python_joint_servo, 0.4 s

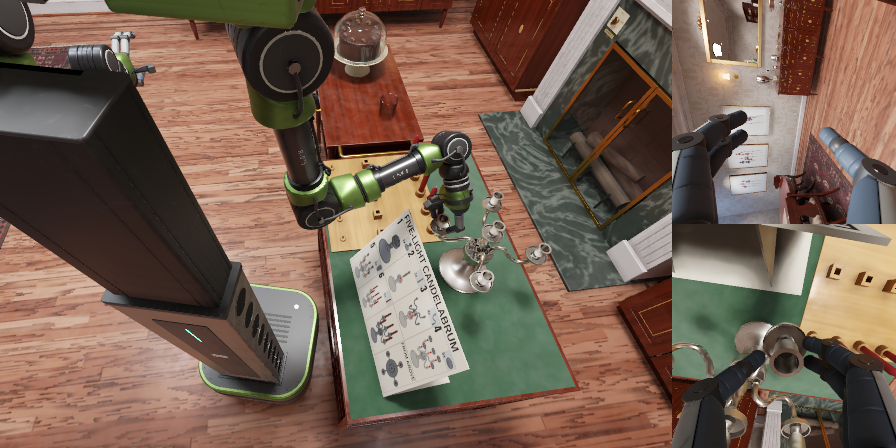R joints 62 0 105 -40 -97 -100, 204 -598 1018, 2 -4 -100, 85 52 0, 40, tips 0 -29 145, 12 28 146, -12 28 147. L joints 14 -19 140 0 -81 0, 501 326 1232, 95 24 -18, -17 -4 -98, 80, tips 0 49 146, 12 -48 147, -12 -48 147. Torso joints 824. Base. Camera -347 -345 1817, 53 5 -85, 12 -99 2
right.servo_j([1.075, -0.009, 1.838, -0.704, -1.697, -1.747])
right.gripper.move(0.040)
right.move_thumb(0.000, -0.029, 0.145)
right.move_index(0.012, 0.028, 0.146)
right.move_middle(-0.012, 0.028, 0.147)
left.servo_j([0.244, -0.335, 2.443, -0.005, -1.414, 0.001])
left.gripper.move(0.080)
left.move_thumb(0.000, 0.049, 0.146)
left.move_index(0.012, -0.048, 0.147)
left.move_middle(-0.012, -0.048, 0.147)
torso.move(0.824)
base.move(0.000, 0.000, 0.000)

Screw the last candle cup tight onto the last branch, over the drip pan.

right.servo_j([1.087, -0.066, 1.895, -0.637, -1.494, -2.005])
right.gripper.move(0.031)
right.move_thumb(0.000, -0.025, 0.145)
right.move_index(0.012, 0.023, 0.146)
right.move_middle(-0.012, 0.023, 0.147)
left.servo_j([0.245, -0.335, 2.443, -0.004, -1.415, 0.000])
left.move_index(0.012, -0.048, 0.146)
left.move_middle(-0.012, -0.048, 0.146)
